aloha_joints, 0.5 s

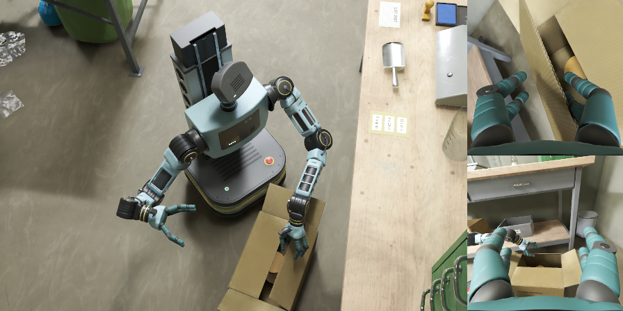R joints -1 43 65 120 -67 87 -110, 372 -402 708, 77 63 -11, 62 -78 -10, 112, tips 19 -66 131, 19 66 131, -19 66 131, -19 -66 131. L joints 54 11 -66 79 -135 59 -117, 572 -78 339, 41 -44 -80, -91 -16 -38, 54, tips 19 35 131, 19 -35 131, -19 -35 131, -19 36 131. Torso joints 167. Camera 1070 -520 2370, -44 22 -87, 56 82 -8
[0.943, 0.200, -1.160, 1.370, -2.360, 1.027, -2.037, 0.49, 0.019, 0.035, 0.131, 0.019, -0.035, 0.131, -0.019, -0.035, 0.131, -0.019, 0.036, 0.131, -0.019, 0.750, 1.134, 2.089, -1.172, 1.523, -1.913, 1.00, 0.019, -0.066, 0.131, 0.019, 0.066, 0.131, -0.019, 0.066, 0.131, -0.019, -0.066, 0.131, 0.167]

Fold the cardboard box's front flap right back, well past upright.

[1.148, 0.142, -1.215, 1.039, -2.265, 0.973, -2.498, 0.49, 0.019, 0.035, 0.131, 0.019, -0.035, 0.131, -0.019, -0.035, 0.131, -0.019, 0.035, 0.131, -0.019, 0.750, 1.134, 2.089, -1.172, 1.523, -1.914, 1.00, 0.019, -0.066, 0.131, 0.019, 0.066, 0.131, -0.019, 0.066, 0.131, -0.019, -0.066, 0.131, 0.167]
